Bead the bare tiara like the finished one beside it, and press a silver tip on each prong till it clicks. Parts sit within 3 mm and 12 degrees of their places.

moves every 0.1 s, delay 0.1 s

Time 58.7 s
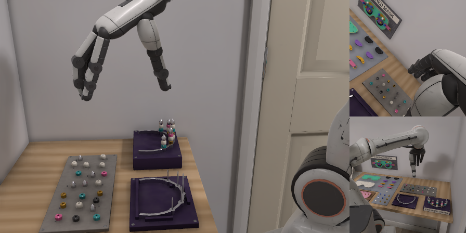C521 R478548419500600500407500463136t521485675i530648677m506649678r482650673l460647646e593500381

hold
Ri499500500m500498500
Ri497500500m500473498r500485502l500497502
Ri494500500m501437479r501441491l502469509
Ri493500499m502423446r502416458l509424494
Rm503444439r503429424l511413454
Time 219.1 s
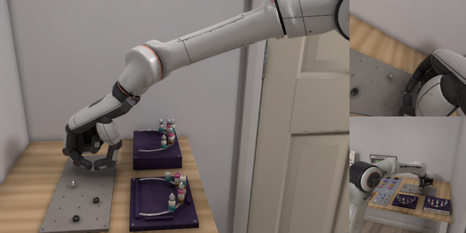C521 R456603432500600501401500516000t524554655i526580657m509561596r486557586l470557577e586508405

R547479482499493499500m500501496r499501496l500501497
R550483481499493499500
R551486481499493499500
R554488479499492498500m500502498r500502499l500501499
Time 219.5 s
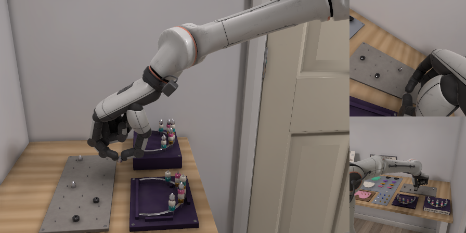C521 R475593425499600501400499507000t524554655i526580657m509562591r486558581l469559573e605500400

R553490479499492498500
R550494480500493498500
R546497482499494498500r499502499
R535501486499495498500
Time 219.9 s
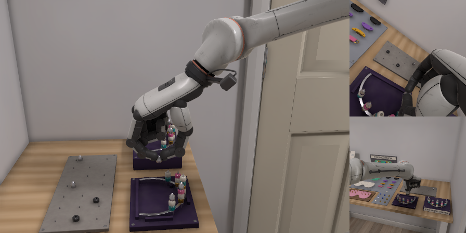C521 R497589416499600501400499496000t524554655i526580657m509564589r486560580l469560572e627497394

R522504492499496498500
R510504496
hold
hold
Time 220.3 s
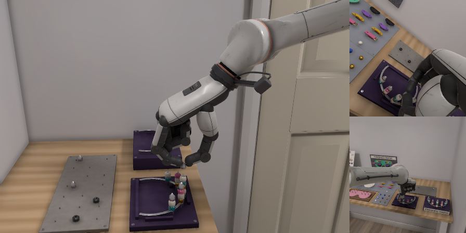C521 R508590412500600500400500491000t524554655i526580657m509564589r485561579l469560572e636498391

hold
R500500500500500500500
hold
R500500499
R500502498
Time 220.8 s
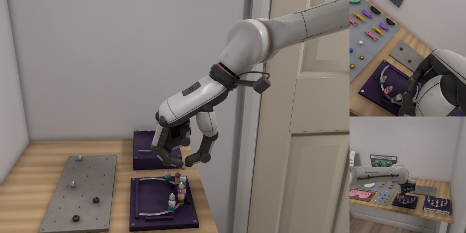C521 R508590412500600500400500491000t524554655i526580657m509564589r485561579l469560572e636498391

R500503497
R500504498
R500504500
R500504500
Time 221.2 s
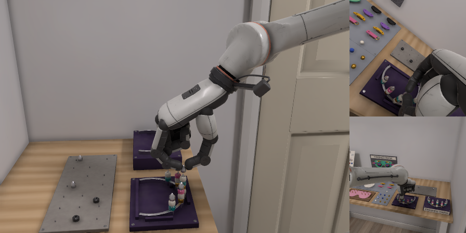C521 R508591411500600500400500491000t524554655i526580657m509564589r485561579l469560572e636498391

R500504500
R500504500
R500503500
hold
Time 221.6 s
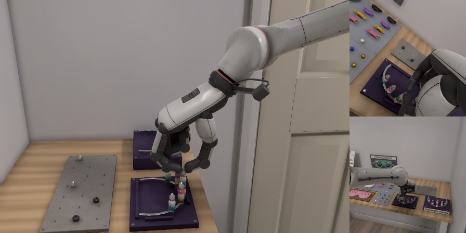C521 R508593411500600500400500491000t524554655i526580657m509564589r485561579l469560572e635498391

hold
R500500500
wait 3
R500501500
hold
hold
Rt501504498i501497498
R500499500t500499500i500499500
R499498500i500501500
R499496500t500498500i500502500
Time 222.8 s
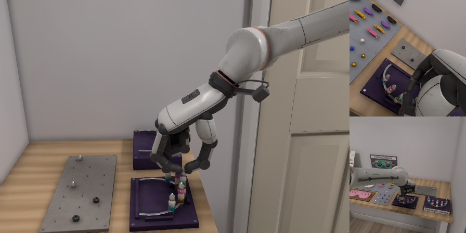C521 R508594411500600500400500491000t524553655i526580657m509564589r485561579l469560572e635498391

R500495500t500497500i499503500
R500495500t500503500i500497500m499498517r501496514l501496512
Rt500506500i500495500
R500500500t500506500l501497510
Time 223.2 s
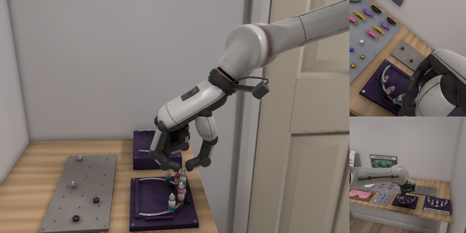C521 R507592411500600500400500491000t524551655i526581657m509563592r486560582l469558575e635498391

Rt500504500i500495500
R501501500t500501499i500498499m500500501
R501504500t501502498i501497498m500500498r500500499l500500499
R500507500t501504498i501496497m500500497r500500497l500501498
